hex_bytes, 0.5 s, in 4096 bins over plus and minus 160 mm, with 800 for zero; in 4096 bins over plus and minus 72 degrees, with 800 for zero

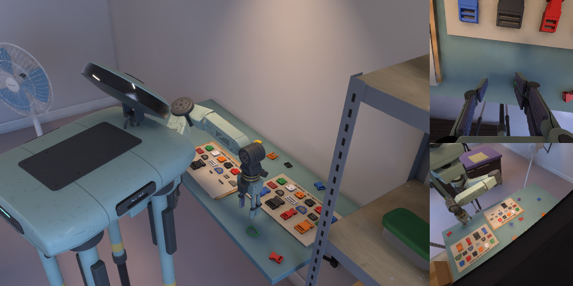R 127 980 1036, 0 100 0, 66 0 -75, 53. Base. Camera 1042, 0 55 83, 100 0 0

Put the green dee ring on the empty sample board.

8008008008008008008EA7895C4819
